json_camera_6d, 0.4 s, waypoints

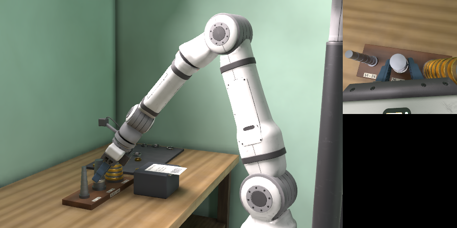R -221 189 1285, -58 78 22, 15 -16 97, 38. Base. Camera 465, 2 -99 -17
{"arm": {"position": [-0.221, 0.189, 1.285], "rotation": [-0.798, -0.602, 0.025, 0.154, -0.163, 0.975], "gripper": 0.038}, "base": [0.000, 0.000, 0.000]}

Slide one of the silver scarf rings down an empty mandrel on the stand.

{"arm": {"position": [-0.219, 0.198, 1.285], "rotation": [-0.772, -0.635, 0.014, 0.153, -0.164, 0.974], "gripper": 0.031}, "base": [0.000, 0.000, 0.000]}
